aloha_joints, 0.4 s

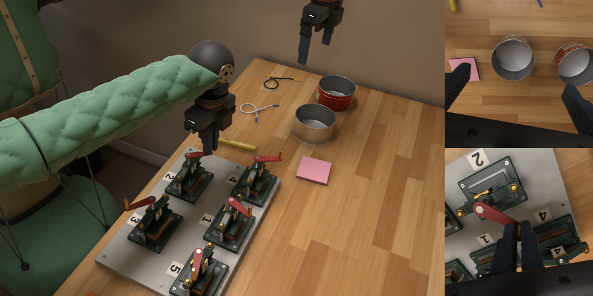R joints 93 16 -90 97 -88 90 -99, 724 137 135, 0 0 -100, 0 100 0, 7. L joints 132 -17 132 98 50 63 124, 773 480 244, 0 0 -100, 0 100 0, 110. Torso joints 577. Camera 1136 -362 744, -44 58 -69, 78 62 2
[2.302, -0.290, 2.306, 1.705, 0.865, 1.108, 2.166, 1.00, 1.617, 0.272, -1.579, 1.692, -1.534, 1.568, -1.722, 0.06, 0.577]

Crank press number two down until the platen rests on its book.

[2.303, -0.291, 2.305, 1.707, 0.866, 1.108, 2.164, 1.00, 1.614, 0.399, -1.577, 1.777, -1.540, 1.571, -1.764, 0.00, 0.577]
